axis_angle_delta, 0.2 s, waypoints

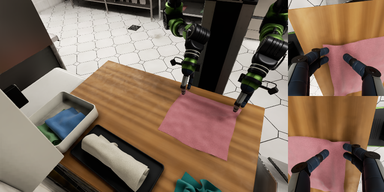R 394 -41 41, 18 2 -98, -98 -6 -18, 32, tips 0 -25 146, 12 24 147, -12 24 147. L 399 187 42, 18 -5 -98, 95 -24 19, 32, tips 0 25 145, 12 -24 147, -12 -24 146. Base. Camera 961 110 600, -57 -39 -72, -49 87 -7

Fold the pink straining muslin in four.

right position: 2.2 -0.4 1.7; rotation: -0.01 0.97 -0.23 4.4; gripper: 3.6; thumb: 0.0 -0.3 0.0; index: 0.0 0.2 0.0; middle: 0.0 0.3 0.0
left position: 2.1 -0.2 1.7; rotation: 0.21 0.98 0.01 4.7; gripper: 3.7; thumb: 0.0 0.2 0.0; index: 0.0 -0.3 0.0; middle: 0.0 -0.2 0.0
base: 0.0 0.0 0.0
